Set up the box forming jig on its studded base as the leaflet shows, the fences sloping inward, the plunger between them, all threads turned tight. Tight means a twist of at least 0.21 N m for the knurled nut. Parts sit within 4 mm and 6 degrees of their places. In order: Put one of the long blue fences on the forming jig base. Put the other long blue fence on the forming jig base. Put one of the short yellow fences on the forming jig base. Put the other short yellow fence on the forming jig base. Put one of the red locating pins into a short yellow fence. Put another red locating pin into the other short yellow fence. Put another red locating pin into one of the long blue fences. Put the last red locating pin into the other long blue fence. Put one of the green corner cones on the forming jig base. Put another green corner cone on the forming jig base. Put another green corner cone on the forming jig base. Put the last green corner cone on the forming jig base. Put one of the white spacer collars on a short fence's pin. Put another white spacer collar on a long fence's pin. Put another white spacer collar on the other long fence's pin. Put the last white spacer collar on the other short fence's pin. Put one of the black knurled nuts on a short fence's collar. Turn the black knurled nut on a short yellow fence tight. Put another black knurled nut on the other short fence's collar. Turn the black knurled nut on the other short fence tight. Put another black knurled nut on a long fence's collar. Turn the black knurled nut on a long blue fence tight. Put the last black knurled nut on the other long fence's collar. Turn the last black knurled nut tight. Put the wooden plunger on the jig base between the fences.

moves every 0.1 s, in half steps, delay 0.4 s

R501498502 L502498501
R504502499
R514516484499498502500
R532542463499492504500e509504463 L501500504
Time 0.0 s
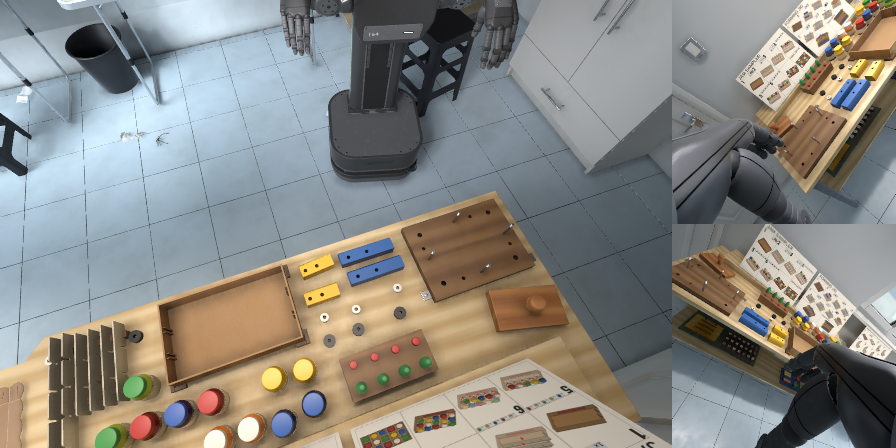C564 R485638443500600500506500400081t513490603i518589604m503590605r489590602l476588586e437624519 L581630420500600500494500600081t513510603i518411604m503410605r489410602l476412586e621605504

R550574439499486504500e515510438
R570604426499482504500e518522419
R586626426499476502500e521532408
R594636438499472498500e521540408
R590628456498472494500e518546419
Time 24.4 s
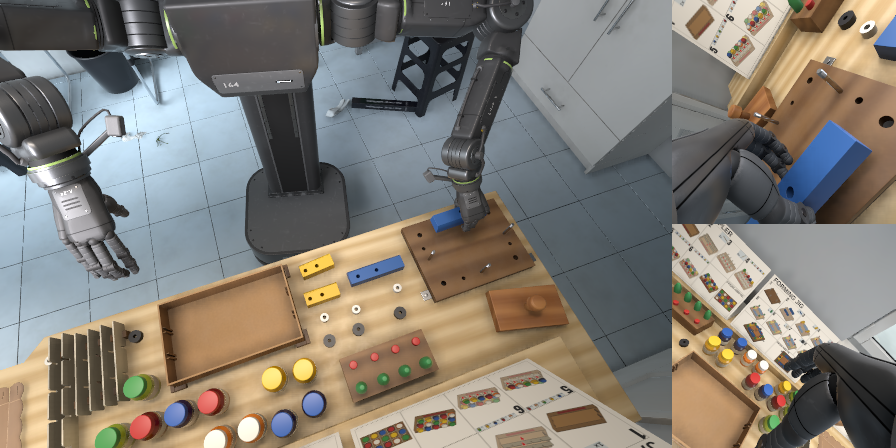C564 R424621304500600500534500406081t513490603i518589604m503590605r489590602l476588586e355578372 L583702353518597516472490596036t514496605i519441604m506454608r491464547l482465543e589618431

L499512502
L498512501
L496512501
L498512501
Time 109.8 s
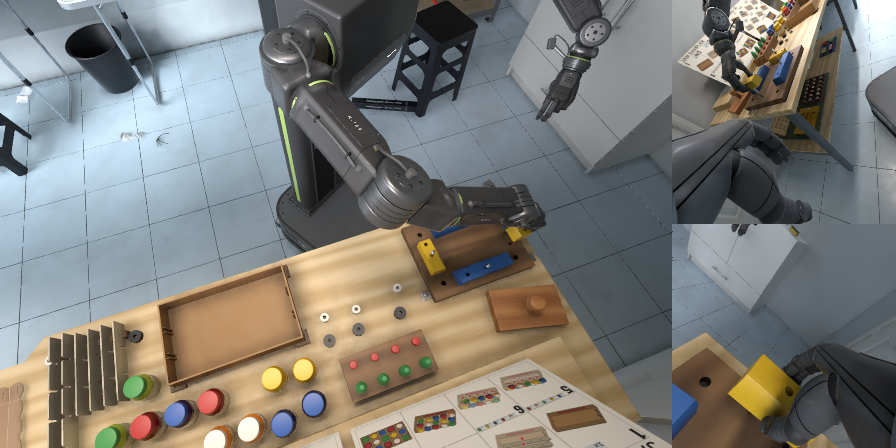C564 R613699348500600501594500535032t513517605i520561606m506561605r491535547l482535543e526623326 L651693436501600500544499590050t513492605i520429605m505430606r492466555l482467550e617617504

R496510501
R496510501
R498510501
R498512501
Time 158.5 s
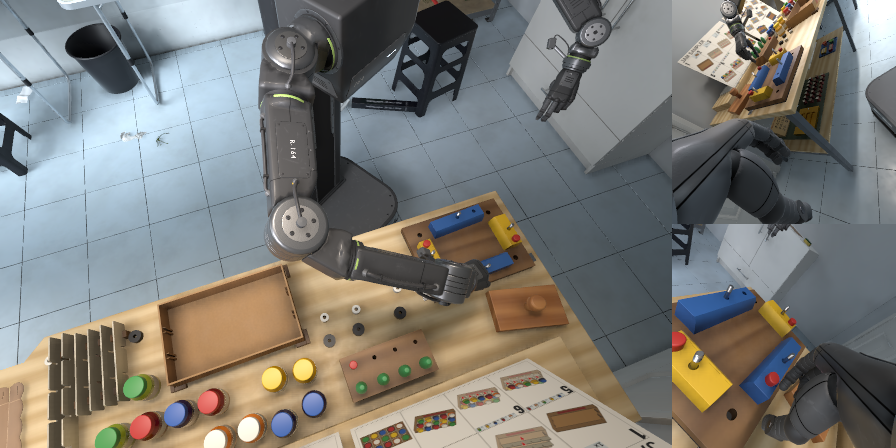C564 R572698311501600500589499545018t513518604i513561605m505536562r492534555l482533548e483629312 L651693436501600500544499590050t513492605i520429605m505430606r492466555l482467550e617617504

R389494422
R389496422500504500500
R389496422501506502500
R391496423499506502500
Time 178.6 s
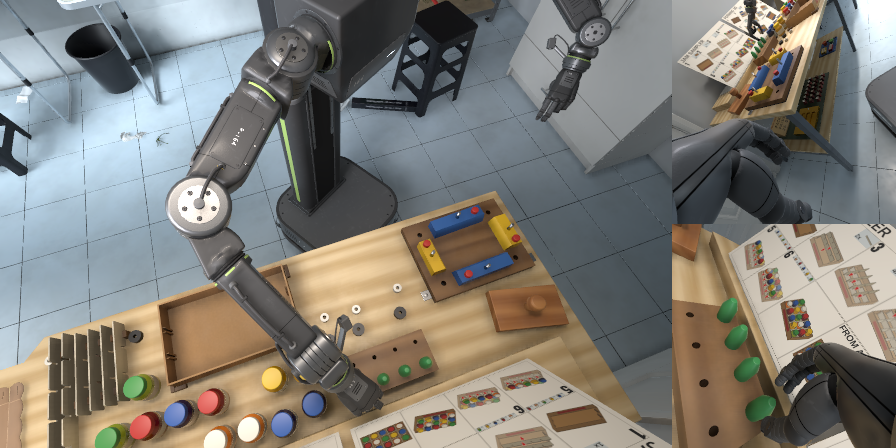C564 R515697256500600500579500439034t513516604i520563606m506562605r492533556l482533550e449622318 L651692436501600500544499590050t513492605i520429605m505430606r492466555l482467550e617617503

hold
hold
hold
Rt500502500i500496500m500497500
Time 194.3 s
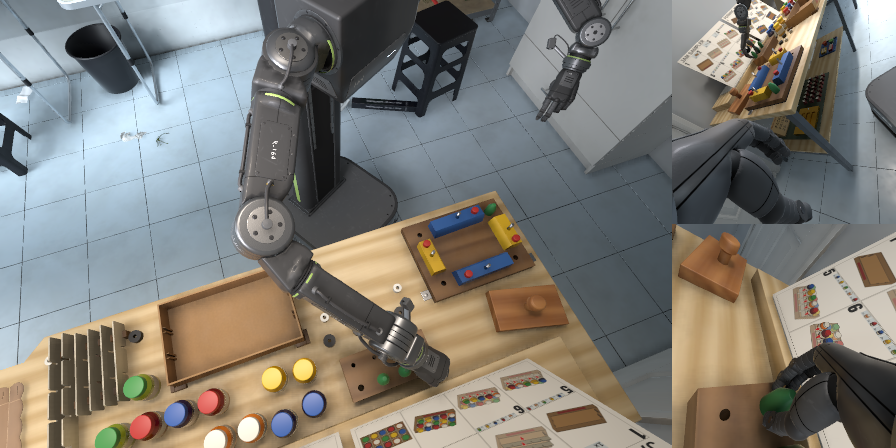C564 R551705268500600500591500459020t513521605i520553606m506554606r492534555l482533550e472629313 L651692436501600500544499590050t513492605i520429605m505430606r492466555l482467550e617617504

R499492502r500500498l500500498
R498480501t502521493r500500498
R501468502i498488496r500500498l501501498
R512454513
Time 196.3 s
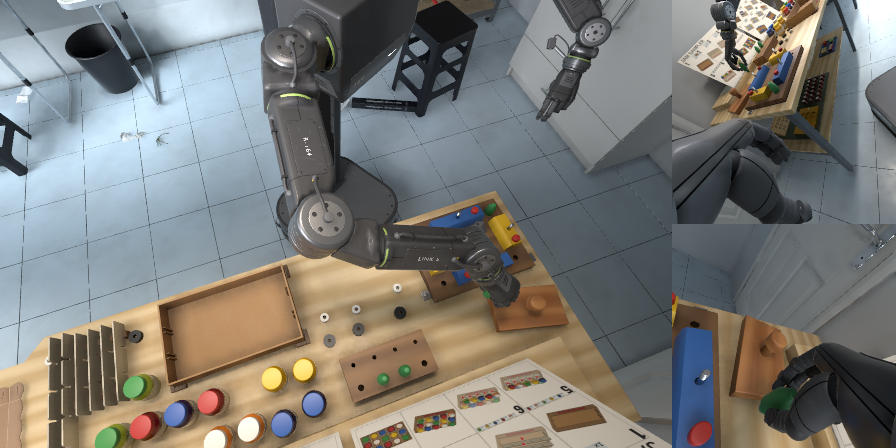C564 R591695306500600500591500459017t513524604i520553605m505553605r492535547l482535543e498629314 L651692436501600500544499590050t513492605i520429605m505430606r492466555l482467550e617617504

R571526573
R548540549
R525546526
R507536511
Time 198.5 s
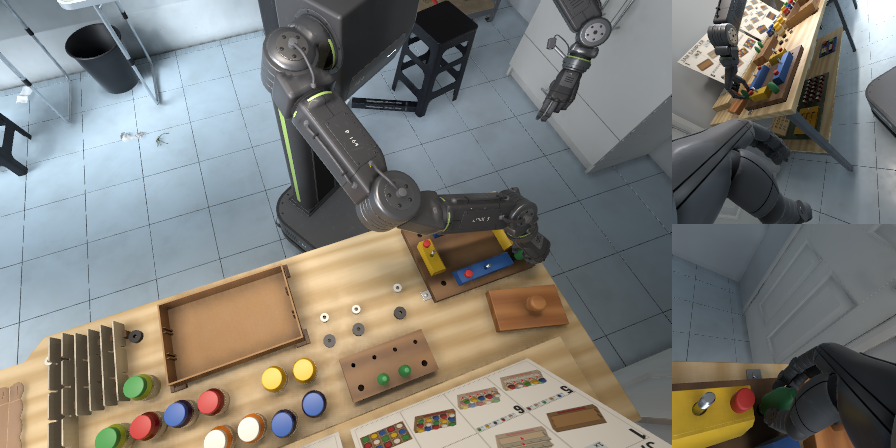C564 R618707332501600501591500459017t513524604i520553605m505553605r492535547l482535543e525639330 L651693436501600500544499590050t513492605i520429605m505430606r492466555l482467550e617617504

R498510499
R496508501
R496506501
R498506501
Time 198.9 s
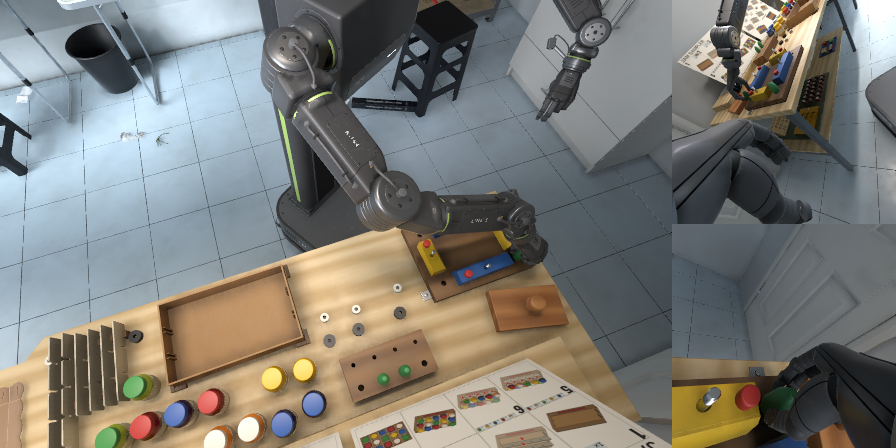C564 R618709332501600501591500459017t513524604i520553605m505553605r492535547l482535543e525640331 L651693436501600500544499590050t513492605i520429605m505430606r492466555l482467550e617617504

hold
hold
hold
Rt501517495i499491497m500492497
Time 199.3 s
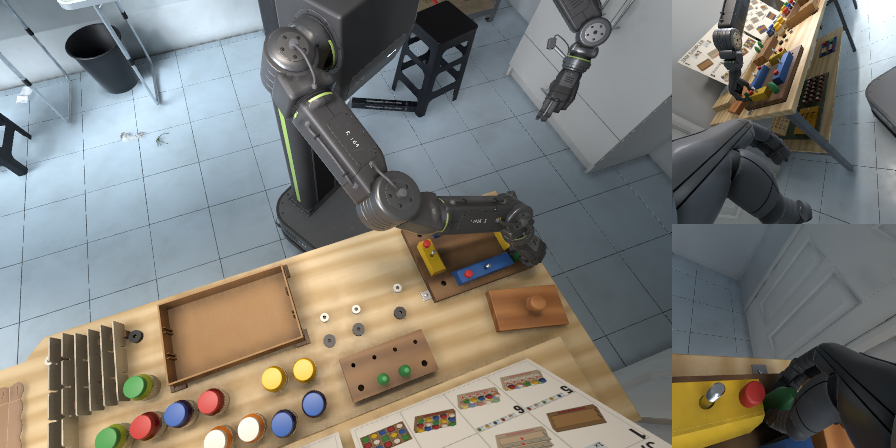C564 R618711332501600501591500459017t513524604i519553605m505553605r491536547l482535543e526641332 L651693436501600500544499590050t513492605i520429605m505430606r492466555l482467550e617617504

Rt500506499i500497499m500497499
Rt500499500i500501500m500501500
Rt500499500i500502500
Rt500499500i499502500m500502500
Rt500498500i500502500m500503500
Rt500495500i500506500m500506500r500499501l500500501
Rt500494500i500507500m500507500l500499503
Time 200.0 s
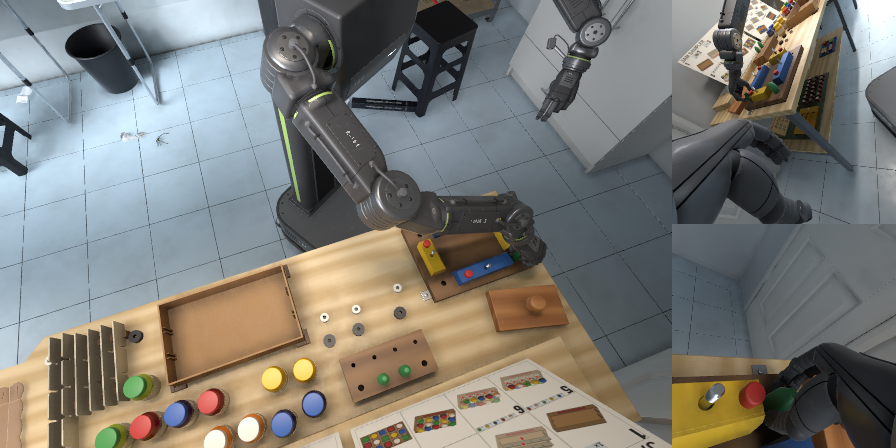C564 R618711332501600501591499459019t513522604i520554605m505554605r491536547l482535543e526641332 L651693436501600500544499590050t513492605i520429605m505430606r492466555l482467550e617617504

Rt500496500i500505500m500505500r500498505l500499502
Rr500499504l501499504
R496496499l500500503
R496478499r500500502
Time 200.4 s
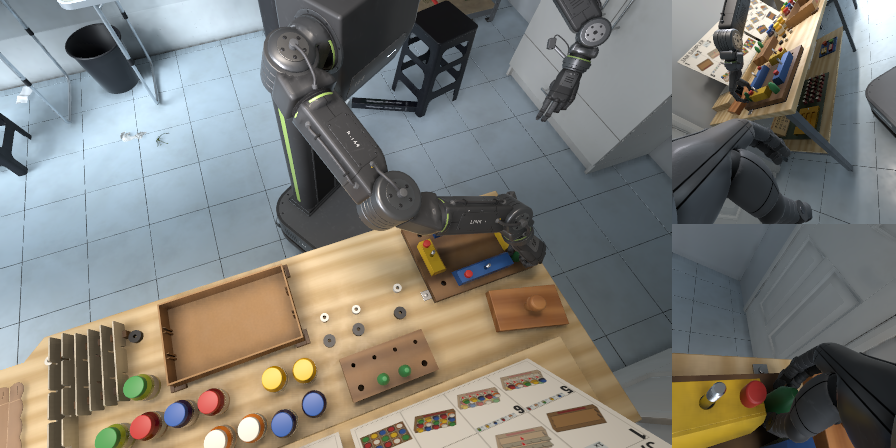C564 R618712332501600501591500459025t512520604i520557605m505558605r491536547l482535543e526641332 L651693436501600500544499590050t513492605i520429605m505430606r492466555l482467550e617617504

R494458500l500500501e496474485
R477436498r500500502l501500501
R453424494
R416434489r500500502
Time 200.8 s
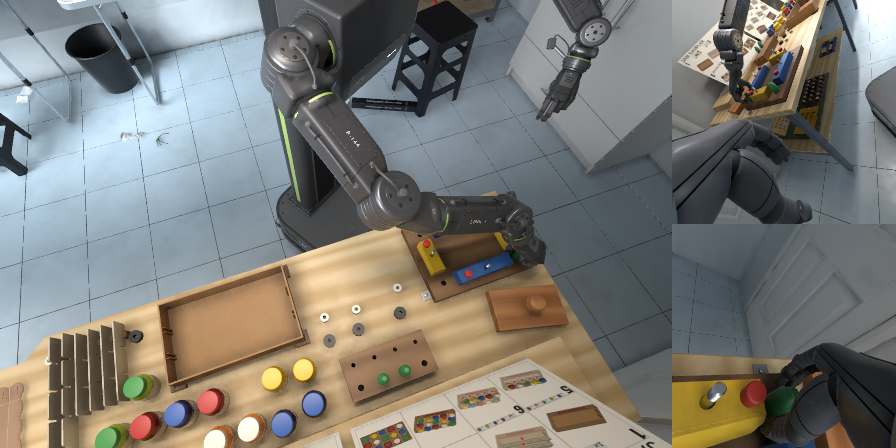C564 R618712332501600501591500459034t512516604i520562605m505563605r491534552l482534547e526641332 L651693436501600500544499590050t513492605i520429605m505430606r492466555l482467550e617617504

R391450485l500500501
R376466485
R379472486r500500501l500499501e395476455
R396478488e411478467
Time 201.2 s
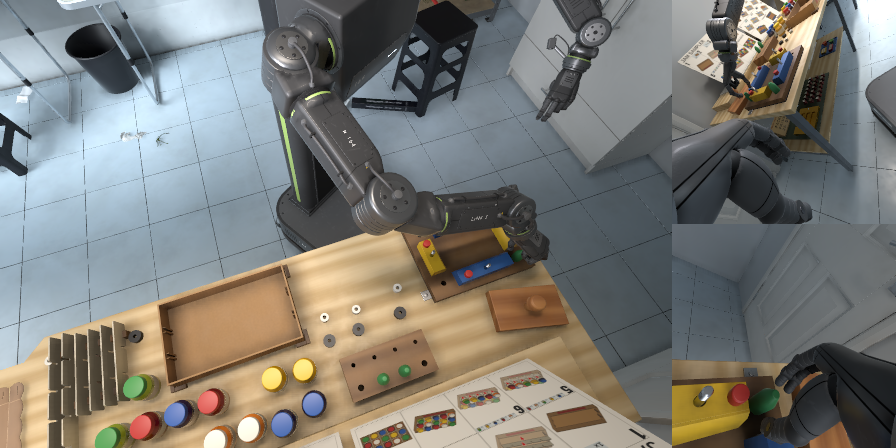C564 R615702332501600500591499459034t512516604i520562605m505563605r491534554l482534549e521636327 L651693436501600500544500590050t513492605i520429605m505430606r492466555l482467550e617617504

R419484490e432480478
R451492494
R477496498
hold
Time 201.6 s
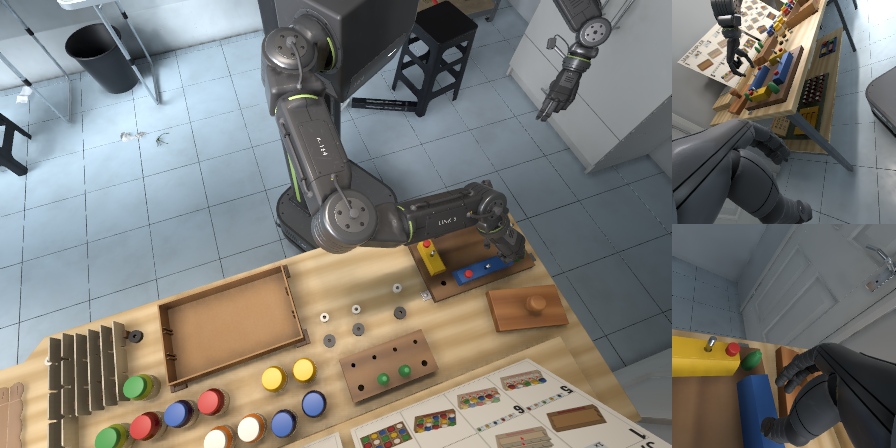C564 R595695329502600500591498459034t512516604i520562605m505563605r491534555l482533550e503632316 L651692436501600500544499590050t513492605i520429605m505430606r492466555l482467550e617617504

hold
hold
hold
hold
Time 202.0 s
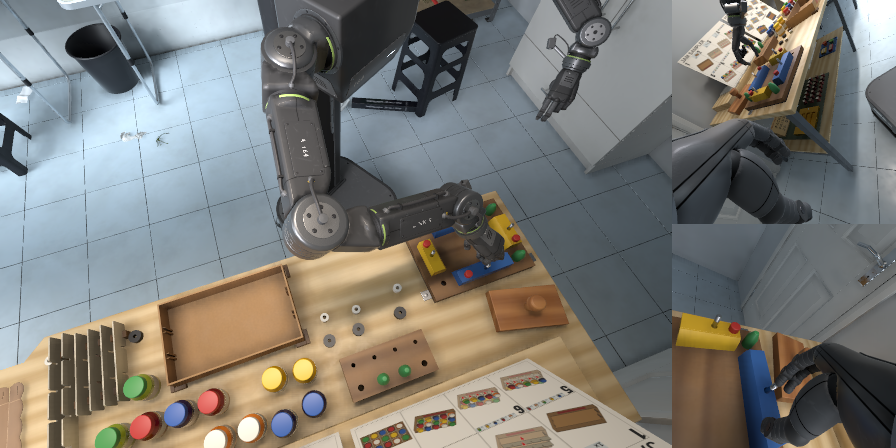C564 R585692328501600500591499459034t512516604i520562605m505563605r491534556l482533550e493629313 L651692436501600500544499590050t513492605i520429605m505430606r492466555l482467550e617617504

R496500499
hold
hold
R498498499
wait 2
B499497495
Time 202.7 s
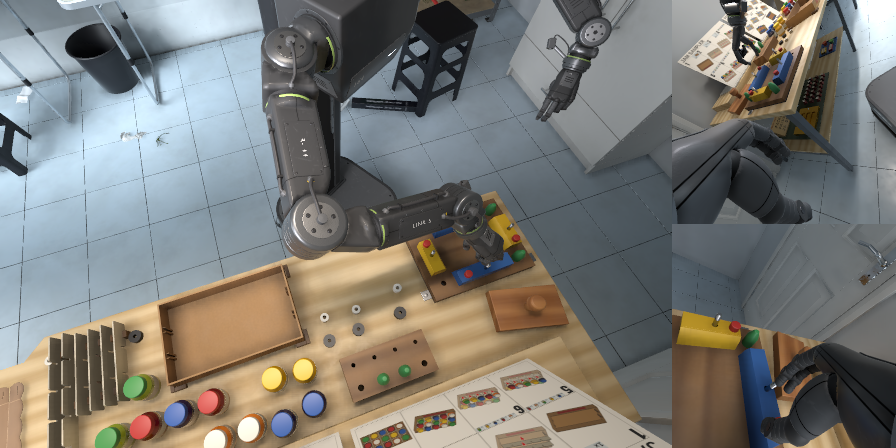C564 R584693328501600501591500459034t512516604i520562605m505563605r491534556l482533550e493629313 L651693436501600500544499590050t513492605i520429605m505430606r492466555l482467550e617617504

B498487482
B495474464
B493463450
B492458442
B491458442
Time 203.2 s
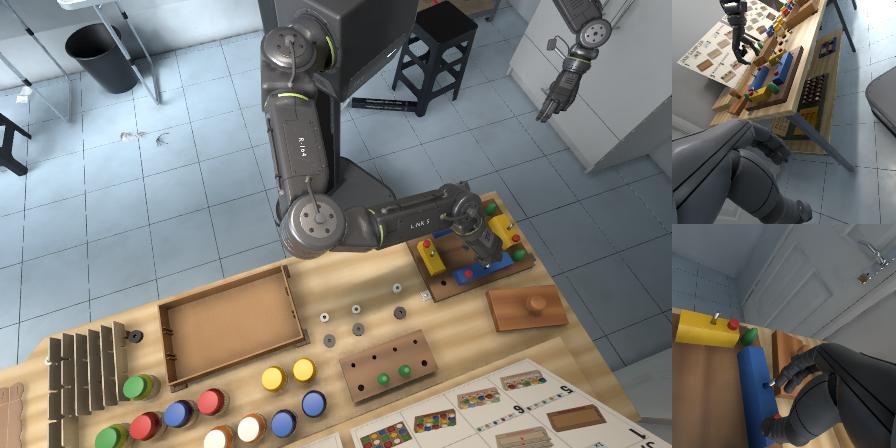C564 R583692326500600500591500458034t512516604i520562605m505563605r491534556l482533550e492629313 L650693434500600500545500589050t513492605i520429605m505430606r492466555l482467550e617617503

B492463450
B495474464
B498488482
B500492488
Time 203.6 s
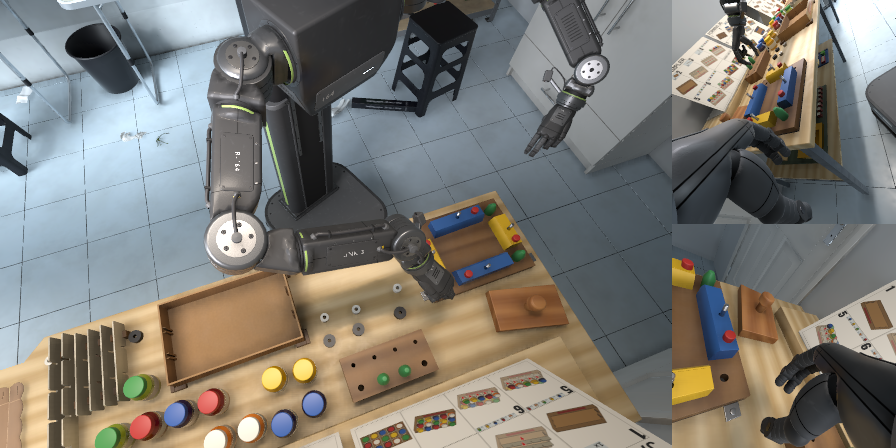C564 R550693304501600501583500444034t512516604i520562605m505563605r491534556l482533550e462629307 L634692400501600500558499581050t513492605i520429605m505430606r492466555l482467550e613617477

B502484477
B502471460
B502462447
B503457441
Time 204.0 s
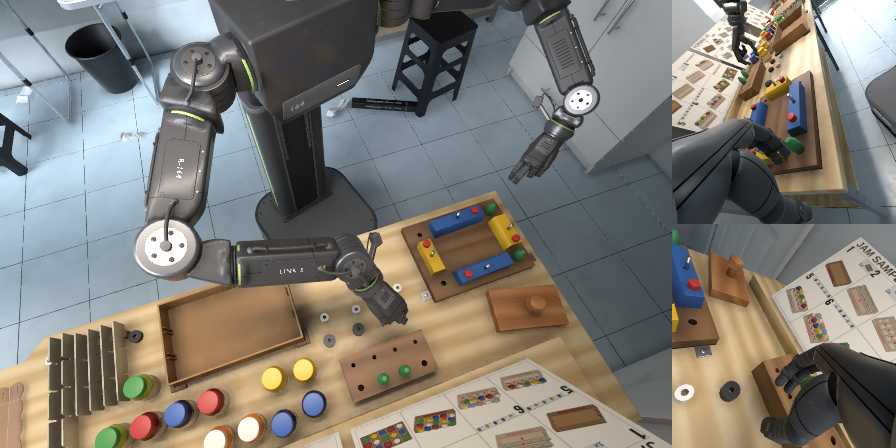C564 R530693295501600501577499437034t512516604i520562605m505563605r491534556l482533550e439629305 L622692383501600500566499576050t513492605i520429605m505430606r492466555l482467550e607617457

B503459443
B502466453
B501477468
B501490485
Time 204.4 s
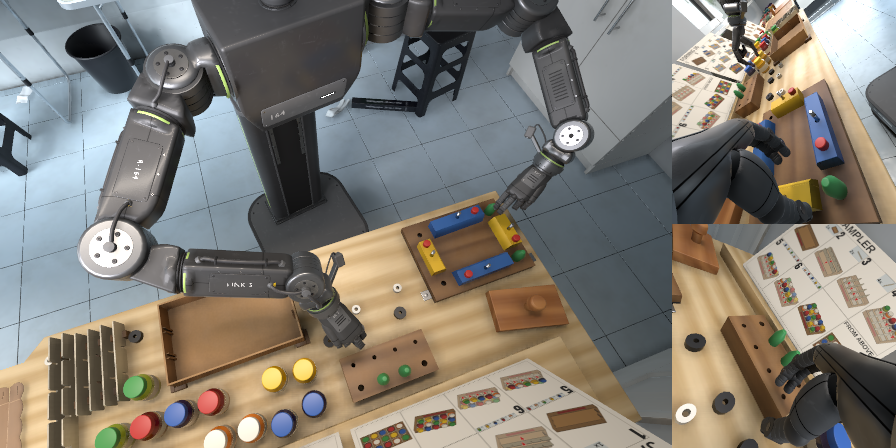C564 R502693281501600500568500427034t512516604i520562605m505563605r491534556l482533550e417629304 L605692356501600500575499566050t513492605i520429605m505430606r492466555l482467550e601617437

hold
hold
hold
hold
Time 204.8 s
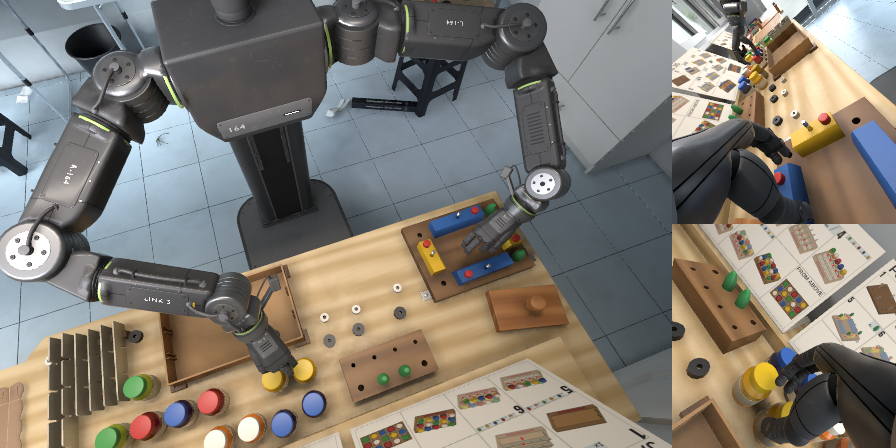C564 R473693272501600500559499419034t512516604i520562605m505563605r491534556l482533550e389629305 L584692333501600500583499556050t513492605i520429605m505430606r492466555l482467550e590617410

hold
R476498494 L485498483500496500500t500496500i500505500m500505500
R455498487 L474500465500490500500t500492500
R426500476 L458500441500484500500t500497500i500505500m500506500
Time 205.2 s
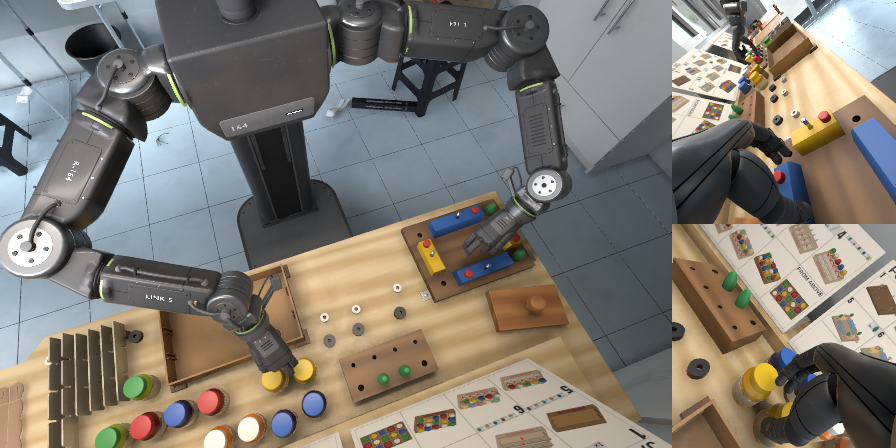C564 R475692272501600500559500419034t512516604i520562605m505563605r491534556l482533550e388629305 L586693334501600500583500556050t513492605i520429605m505430606r492466555l482467550e590617409

R405500469 L445498423500478500500t500496500i500504500
R391500462 L435498409500474500500t500499499i500501500m500502499
R385500462e431476537 L431498402498474499500t500492499i500504500m500504499r500500499l500500499e488494423
R382500460e435474537 L429500401498472499500t500499500i500501500m500501500r500500501l500501500e482492414
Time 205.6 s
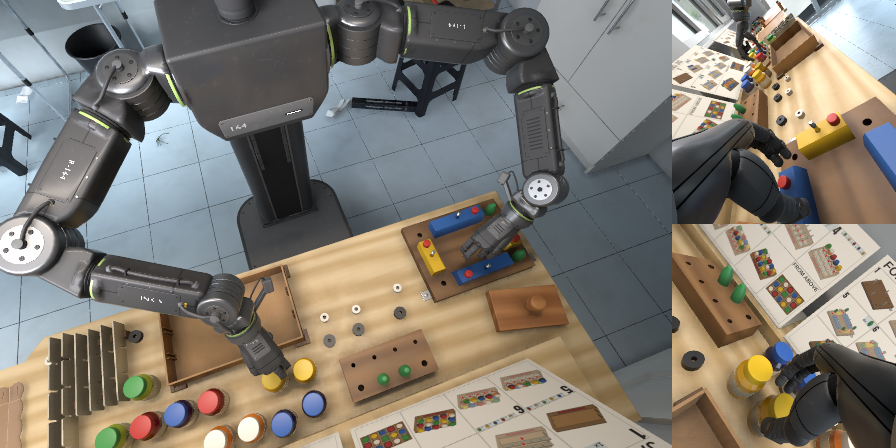C564 R470692270501600500559500419034t512516604i520562605m505563605r491534556l482533550e385629306 L583693330501600500580499559041t513488605i520434605m505434606r492466555l482467550e590617407

R383500462e442476538 L430500398498472501500t500493499i500504499m500504499r500500499l500500499e476490409
R387500463e449480536 L430500398498472501500t500501500i501500500m500499500r500500501l500500501e468488407
R398500465 L430498398498472499500i500499500
R414500471 L428498399498472499500
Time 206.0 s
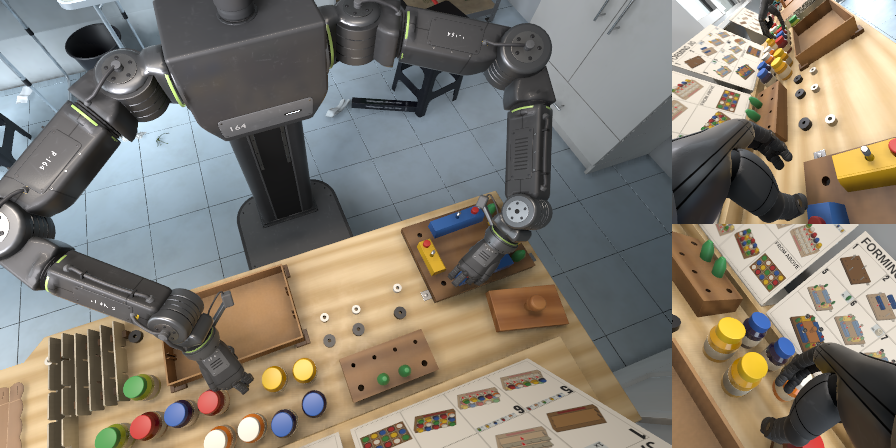C564 R451693264501600500559499419034t512516604i520562605m505563605r491534556l482533550e373626312 L572693313501600501571499571033t513483604i520437605m505438605r492466555l482467550e588617396

R432500478 L431498400498472499500
R460498490 L431498400498472501500
L433500400498472501500
L436500405498474499500
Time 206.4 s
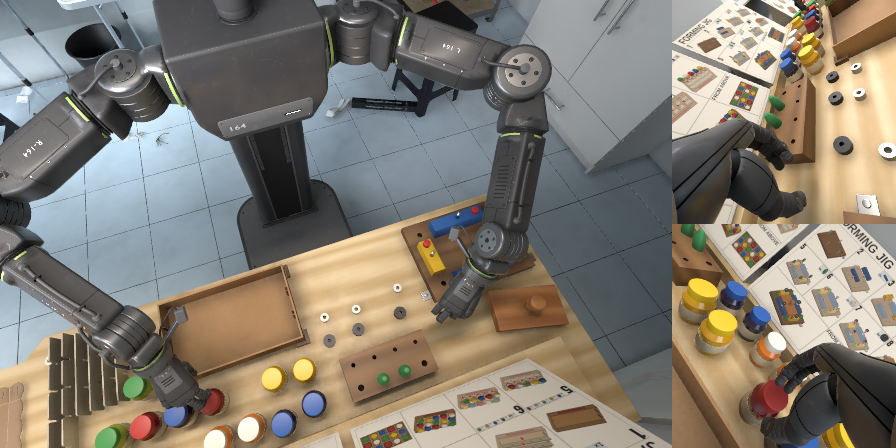C564 R431693257501600500559499419034t512516604i520562605m505563605r491534556l482533550e363622318 L560693295501600501557499582032t513483604i520438605m505438605r492466556l482467550e583615380

L440498414498476499500
R501498502e503502497 L451496430496480499500e440514443
Re505500495 L464498447498484499500
L480500470
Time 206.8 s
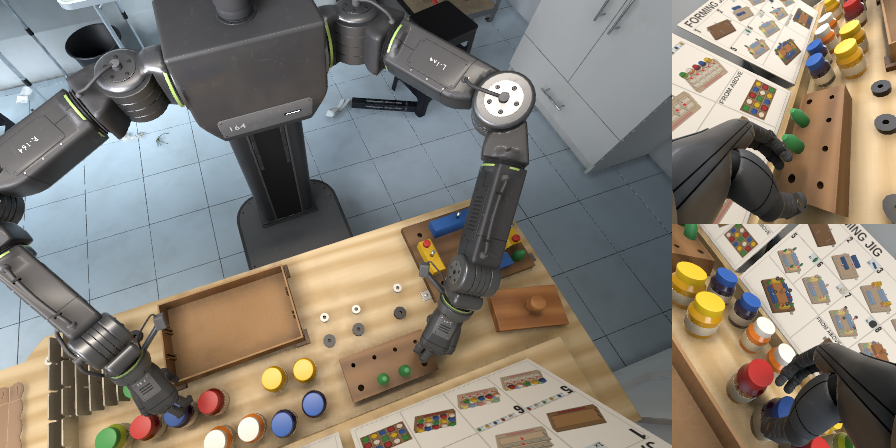C564 R424693255501600500559499419034t512516604i520562605m505563605r491534556l482533550e360621321 L547694277500600501543499590033t513483604i520437605m505438605r492466556l482467551e573613362

L493498487
hold
hold
L501498504498500501500
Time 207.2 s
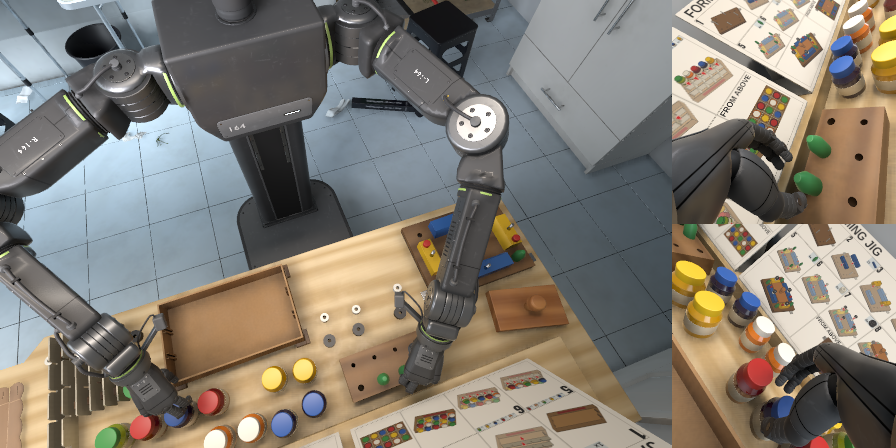C564 R424693255501600500559500419034t512516604i520562605m505563605r491534556l482533550e360621321 L539694265500600501532499595033t513483604i520437605m505438605r492466556l482467551e562614351

hold
hold
hold
hold
R503498503 L501498504
